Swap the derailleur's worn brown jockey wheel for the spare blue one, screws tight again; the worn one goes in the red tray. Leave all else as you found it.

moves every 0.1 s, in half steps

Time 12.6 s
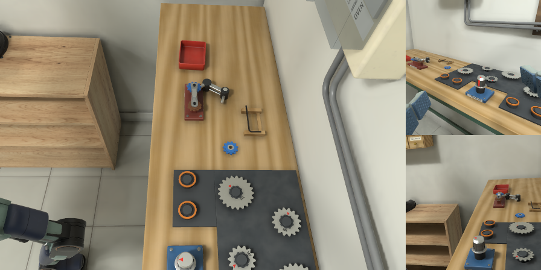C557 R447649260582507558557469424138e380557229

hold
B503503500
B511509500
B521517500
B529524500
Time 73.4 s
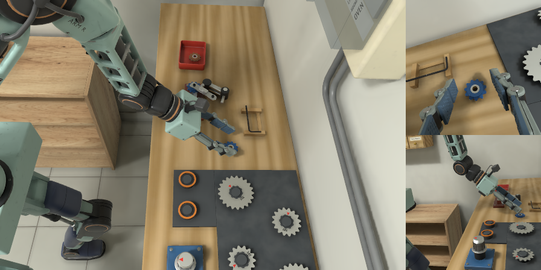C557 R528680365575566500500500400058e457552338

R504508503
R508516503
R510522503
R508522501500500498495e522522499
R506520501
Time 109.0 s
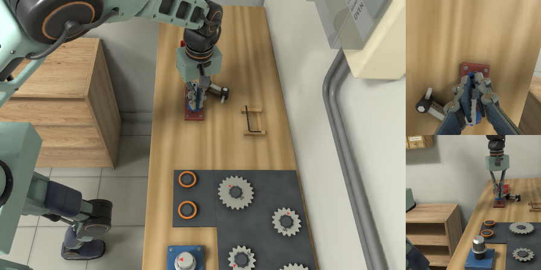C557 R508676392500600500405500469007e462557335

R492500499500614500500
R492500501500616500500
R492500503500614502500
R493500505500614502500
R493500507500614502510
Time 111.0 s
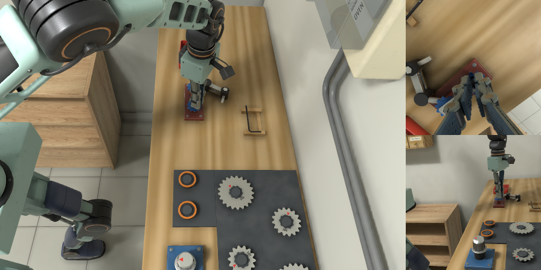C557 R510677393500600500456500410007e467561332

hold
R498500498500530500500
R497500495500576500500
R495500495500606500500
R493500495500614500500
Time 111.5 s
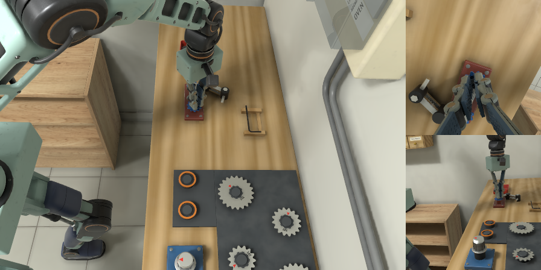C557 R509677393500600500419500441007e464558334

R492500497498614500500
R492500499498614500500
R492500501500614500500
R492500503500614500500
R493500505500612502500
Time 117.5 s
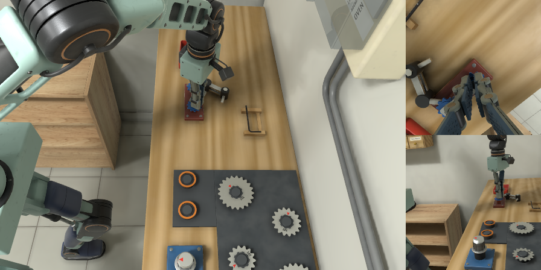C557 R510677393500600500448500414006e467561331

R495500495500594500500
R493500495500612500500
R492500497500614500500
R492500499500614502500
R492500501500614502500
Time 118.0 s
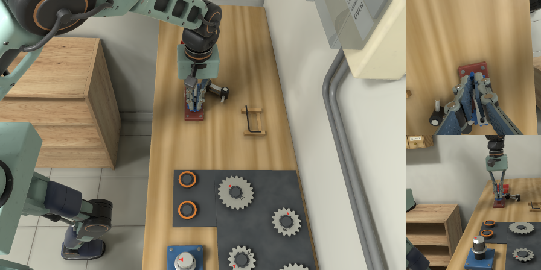C557 R508677392500600500400500502006e460556337

R492500503500614500500
R493500505500614500500
R493500507500614500500
R495500507500604500510
R497500506500562500506
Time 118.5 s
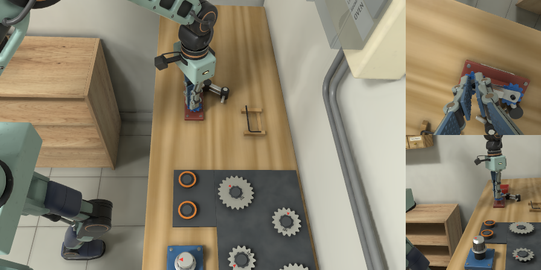C557 R506677393500600500447500585013e454553346

R500500502500520500500
hold
R502500500500488500500
R502500498500446500500
R505502495500406500500
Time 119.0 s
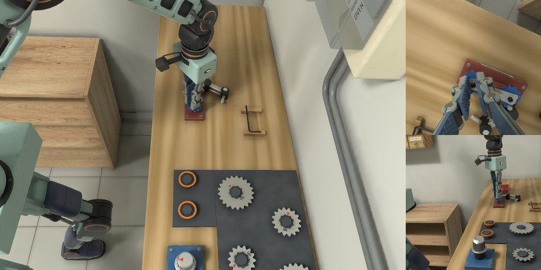C557 R506677393500600500429500570012e454553345

R507502493500392500500
R507500493500388500500
R507502497498388500500
R508502499500388500500
R508502501500388502500
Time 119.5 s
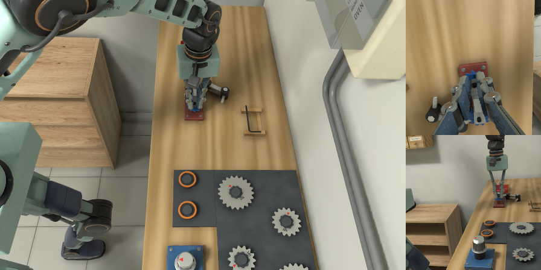C557 R508677392500600500404500473012e461556337

R508502501500386500500
R507502505500386500500
R503502507500400500487
R501502504500440500500
hold
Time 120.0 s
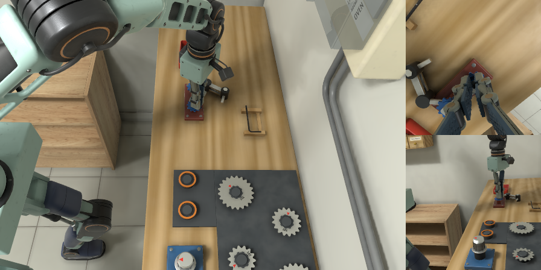C557 R510677393500600500453500412007e467560332

R500500500500498500500
R500500500500510500500
R498500498500544500500
R497500495500576500500e488488510
R495500495500588500500
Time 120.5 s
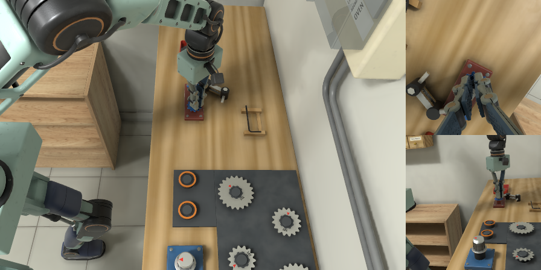C557 R509677393500600500423500436006e465559333

R494500497500582500500
R496500499500550500500
hold
hold
R500500500500506500500
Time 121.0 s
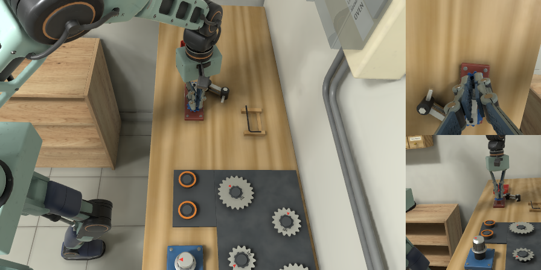C557 R509677392500600500407500463006e463557335

R498500500500540500500
R496498499500568500500
R496498499500548500500
R500498502500516500500
hold
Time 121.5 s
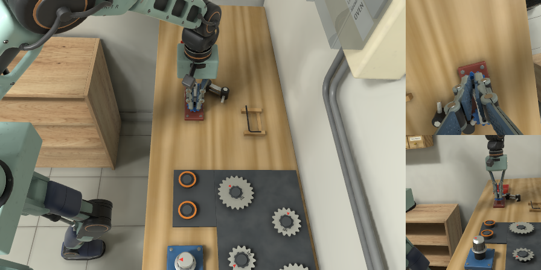C557 R508677392500600500400500497006e460555338

R500498500500500500500
R500498500500506500500
R498498502500538500500
R496498501500566500500
R496498501500550500500
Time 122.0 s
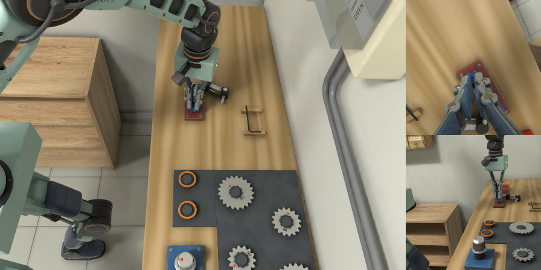C557 R507677392500600500404500528006e459555340

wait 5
R500498502
R500496502
hold
hold
R497496504500540500500
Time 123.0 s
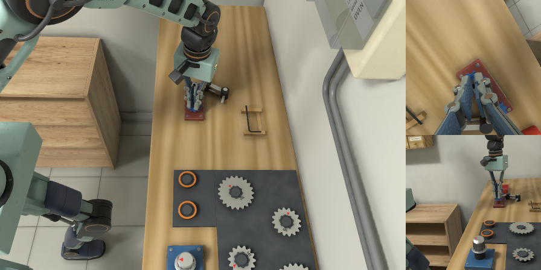C557 R507677392500600499405500531006e458554341

R495496505502572500500
R495496503502552498500
hold
hold
hold
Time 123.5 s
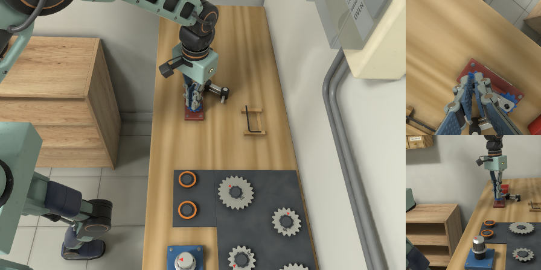C557 R506677392500600500421500562006e456553343

R497498504500540502500
R495496505500572502500
R497498506500552500500
R498498502500518498500
R498498502
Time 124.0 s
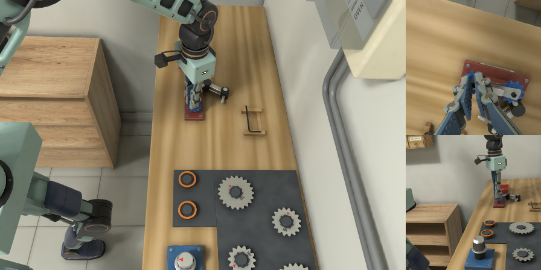C557 R506677393500600499447501585007e454553346

hold
R498498502502500502510
R498498502502498502506
R498498500500498500500
hold
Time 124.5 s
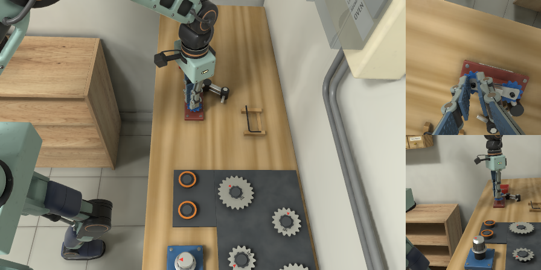C557 R506676393500600500447500585013e454553346

hold
R500488498
R500476500500496500500
R501478506500482500500
R501490510500466500500
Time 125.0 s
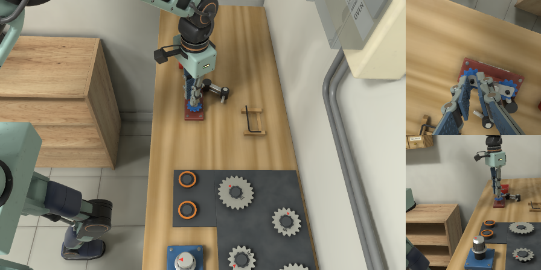C557 R506672394500600500439500579013e453551345

R500500514500454500500
R500500516500446500500
R499500518500442500500
R499502518500440500500
R499500518500440500500
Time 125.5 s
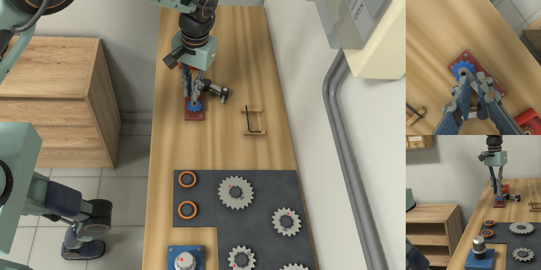C557 R506672398500600500410500543013e456554344

R499500518500440500500
R500500516500442500500
R499500518500442500500
R499500520500440500500
R499502518500440500500
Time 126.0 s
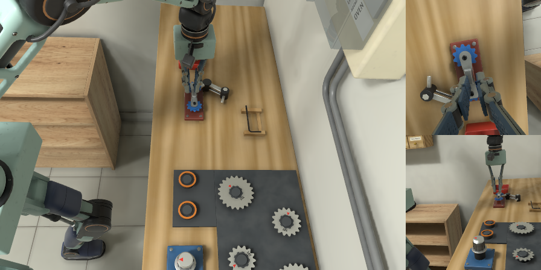C557 R506672404500600500402500482013e459557343

R501500518500440500500
R499498518500440500500
R497500518500440500500
R499500518500440500500
R500502516500442500500
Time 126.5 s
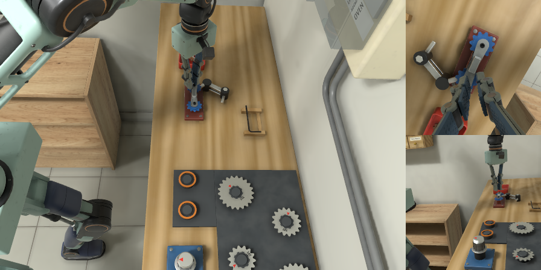C557 R506672409500600499427499432013e463561343

R500502516502446500500
R500500516502452500500
R500500512500462500500
R501506508500476500500
R499514504500488500500
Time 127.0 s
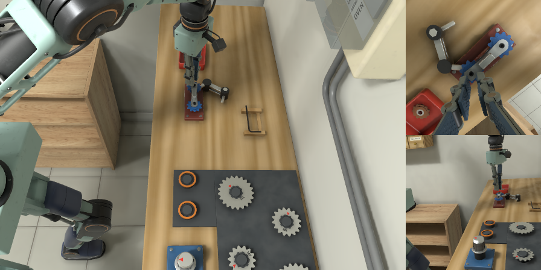C557 R506673412500600500455500411013e466564343

R500518500
R500518500
R500512500
hold
hold
hold
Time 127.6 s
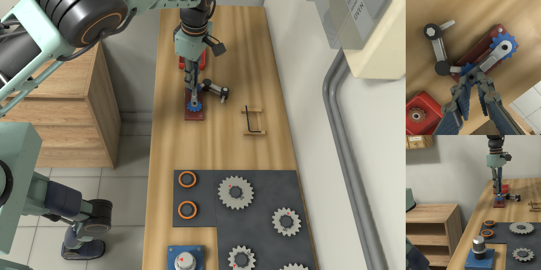C557 R506676412500600500456500410013e467566344

R500500500500500500487
hold
hold
hold
R500500502500518500500
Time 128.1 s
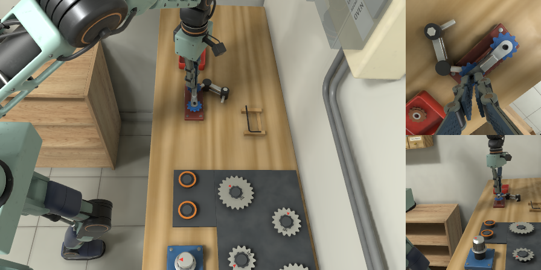C557 R506676412500600500456500410006e467566344

R501500504500554500500
R503500505500580500500
R503500505500586500500
R503500505500566500500
R502500502500532500500
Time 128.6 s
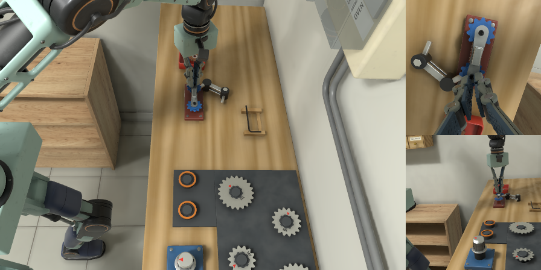C557 R507677413499600500411499455006e464564348

hold
hold
R502500502500538498500
R504498503500570500500
R504498503500552500500
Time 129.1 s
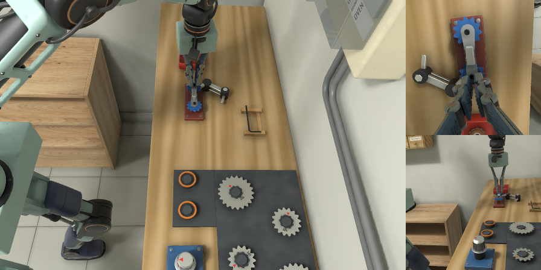C557 R507677413500600500402500481006e462564350

R500498502500520500500e500500498
hold
hold
R502498502500538500500
R504498501500570500500
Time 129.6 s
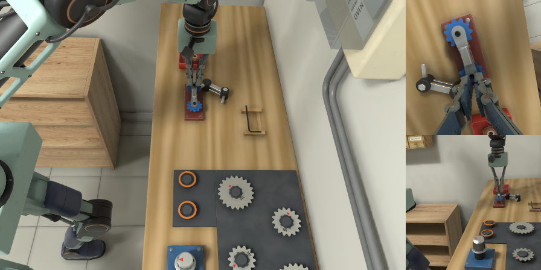C557 R508677413500600500400500508007e462564351

R504498501500552500500
R500498500500520500500
hold
hold
R498498500500500500510
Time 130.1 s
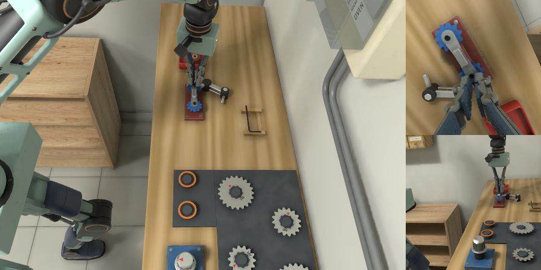C557 R508677413500600500403500524007e461563352

R498498500500500500506
hold
hold
R502500498
R502488500
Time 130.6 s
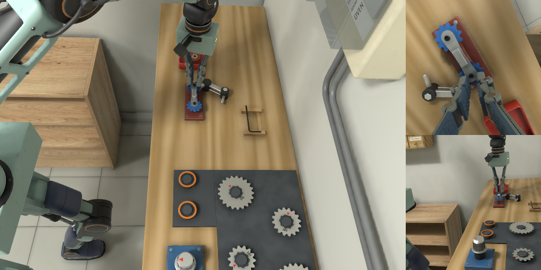C557 R508676413500600500403500524013e460563352

R500472500500498500505
R497462495498492500500
R495462491494484497519
R496470485488470496500
R493480481482458495524
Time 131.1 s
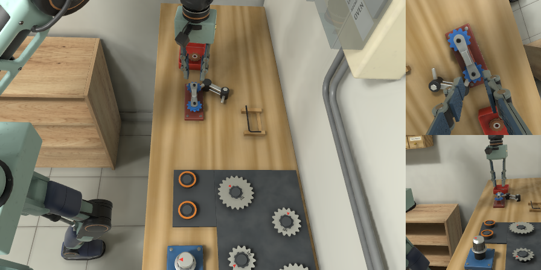C557 R507667411503600494400503507034e458559351

R491484476483454493500
R491482476481452493525
R492482475481450493500
R493482477481450493523
R494482475481450493500
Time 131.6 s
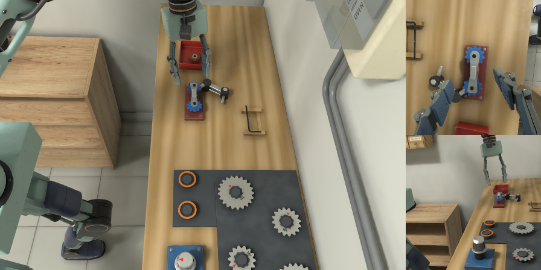C557 R505663405514597482407507465069e453555351

R491482476481450493524
R491484476481452493500
R493482479483454493517
R495486481485460494500
R496490485486470496507
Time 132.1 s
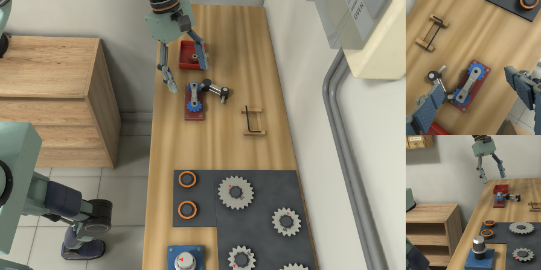C557 R503658399531592475434502425103e446548349

R496492489490480497500
R497494493494486497500
hold
hold
hold
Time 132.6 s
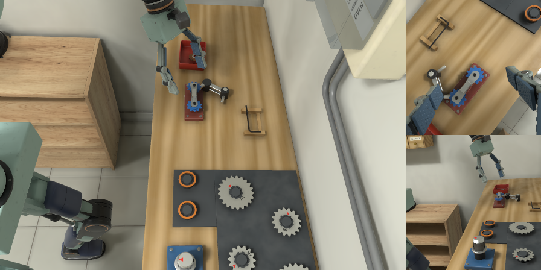C557 R502657398534591475441500420105e444547348

hold
R500500498
R500502498
hold
hold
hold
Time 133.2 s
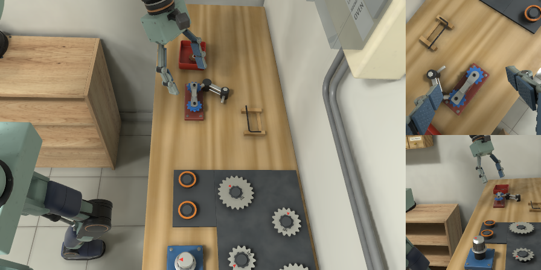C557 R502657397534591475441500420105e444547348

hold
hold
hold
hold
hold
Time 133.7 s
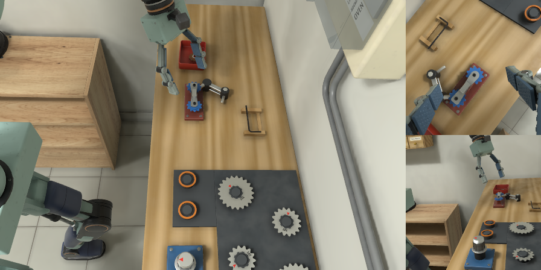C557 R502657397534591475440500420105e444547348

done
